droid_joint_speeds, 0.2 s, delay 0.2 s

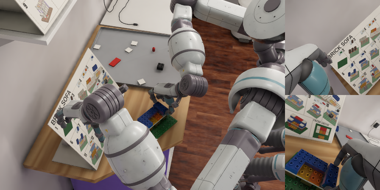R joints 135 -3 -99 124 66 -108 141, 482 210 60, 7 2 -100, 96 -28 7, 38, tips 22 17 149, 24 94 139, 9 56 78. L joints 52 76 27 108 79 -100 12, 579 605 302, 0 0 -100, -100 0 0, 119, tips 21 14 152, 30 -130 154, 6 -130 154. Torso joints 291. Base. Camera 107 1064 1183, 32 -58 -75, -87 -49 1

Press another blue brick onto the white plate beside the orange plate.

[-0.02, -0.03, -0.02, -0.03, -0.02, 0.00, 0.00, 0.81, 0.000, 0.000, 0.000, 0.000, 0.000, 0.000, 0.000, 0.000, 0.000, 0.00, 0.00, 0.00, 0.00, 0.00, 0.00, 0.00, 0.00, 0.000, 0.000, 0.000, 0.000, 0.000, 0.000, 0.000, 0.000, 0.000, 0.000, 0.000, 0.000, 0.00]
